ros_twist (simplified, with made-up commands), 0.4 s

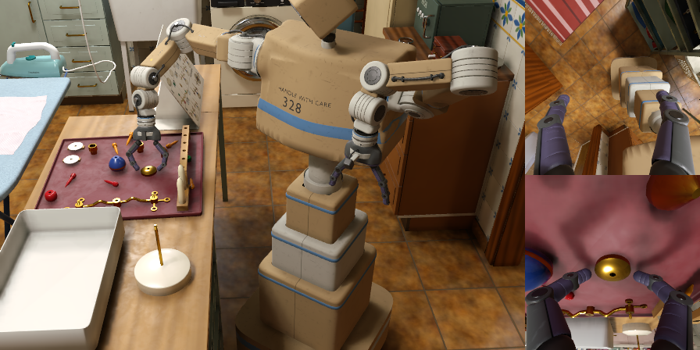R 251 -536 820, 33 19 -93, -50 87 0, 59, tips 0 -38 138, 0 38 138. L 260 227 1041, 0 0 -100, 0 -100 0, 126, tips 0 75 146, 0 -74 147. Base. Camera 1328 645 1894, -68 -45 -58, -55 84 -1

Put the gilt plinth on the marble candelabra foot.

right_twist: {linear: {x: 0.001, y: 0.000, z: -0.018}, angular: {x: 0.00, y: 0.00, z: 0.00}}
right_gripper: {position: 0.060}
right_thumb: {thumb_x: 0.000, thumb_y: 0.000, thumb_z: 0.000}
right_index: {index_x: 0.000, index_y: 0.000, index_z: 0.000}
left_twist: {linear: {x: -0.001, y: 0.001, z: 0.000}, angular: {x: 0.00, y: 0.00, z: 0.00}}
left_gripper: {position: 0.126}
left_thumb: {thumb_x: 0.000, thumb_y: 0.000, thumb_z: 0.000}
left_index: {index_x: 0.000, index_y: 0.000, index_z: 0.000}
cmd_vel: {linear: {x: 0.000, y: 0.000}, angular: {z: 0.000}}
